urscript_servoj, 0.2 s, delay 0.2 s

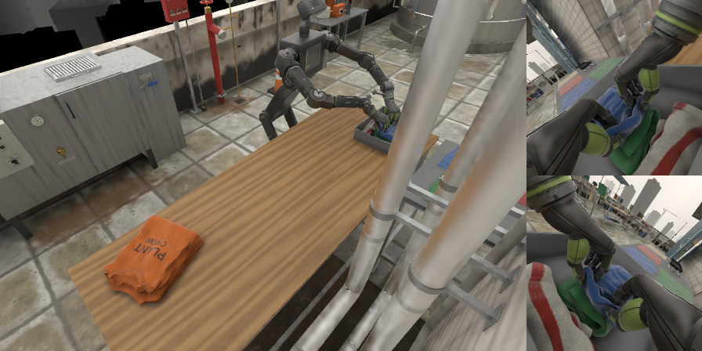R joints 66 15 -83 66 43 -39 46, 632 18 66, 10 18 -98, 92 36 16, 2, tips 18 43 123, 20 62 126, 4 58 126, -12 52 122, -27 53 109. L joints 63 31 -78 69 68 -33 13, 635 100 69, 7 -21 -97, -87 46 -16, 5, tips 18 -39 124, 20 -60 126, 3 -58 126, -13 -51 122, -28 -52 109. Torso joints 463. Base. Camera 1133 -1571 1113, -51 52 -68, 74 67 -4
servoj([1.1478, 0.2593, -1.4560, 1.1488, 0.7480, -0.6799, 0.8035]) # right
rq_move(249) # right
set_thumb([0.018, 0.043, 0.123]) # right
set_index([0.020, 0.062, 0.126]) # right
set_middle([0.004, 0.058, 0.126]) # right
set_ring([-0.012, 0.052, 0.122]) # right
set_little([-0.027, 0.053, 0.109]) # right
servoj([1.1061, 0.5327, -1.3569, 1.2073, 1.1950, -0.5777, 0.2260]) # left
rq_move(242) # left
set_thumb([0.018, -0.039, 0.124]) # left
set_index([0.020, -0.060, 0.126]) # left
set_middle([0.003, -0.058, 0.126]) # left
set_ring([-0.013, -0.051, 0.122]) # left
set_little([-0.028, -0.052, 0.109]) # left
set_torso([0.463])
set_base([0.000, 0.000, 0.0000])

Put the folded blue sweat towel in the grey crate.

servoj([1.1437, 0.2603, -1.4568, 1.1521, 0.7480, -0.6836, 0.8052]) # right
rq_move(255) # right
set_thumb([0.019, 0.066, 0.111]) # right
set_index([0.020, 0.040, 0.118]) # right
set_middle([0.004, 0.049, 0.122]) # right
servoj([1.1047, 0.5354, -1.3572, 1.2110, 1.2011, -0.5850, 0.2253]) # left
rq_move(255) # left
set_thumb([0.017, -0.052, 0.119]) # left
set_index([0.020, -0.049, 0.122]) # left
set_middle([0.004, -0.053, 0.123]) # left
